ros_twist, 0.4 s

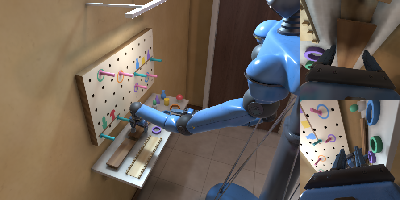R 511 -136 100, 100 -1 -1, -1 1 -100, 30. L 690 -13 28, 16 -34 -93, 99 -1 17, 83. Base. Camera 143 951 949, 36 -76 -54, -91 -41 -5

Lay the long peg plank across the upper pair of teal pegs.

right_twist: {linear: {x: 0.000, y: 0.000, z: 0.000}, angular: {x: 0.00, y: 0.00, z: 0.00}}
right_gripper: {position: 0.030}
left_twist: {linear: {x: 0.002, y: 0.000, z: -0.001}, angular: {x: 0.00, y: 0.00, z: 0.00}}
left_gripper: {position: 0.038}
cmd_vel: {linear: {x: 0.000, y: 0.000}, angular: {z: 0.000}}
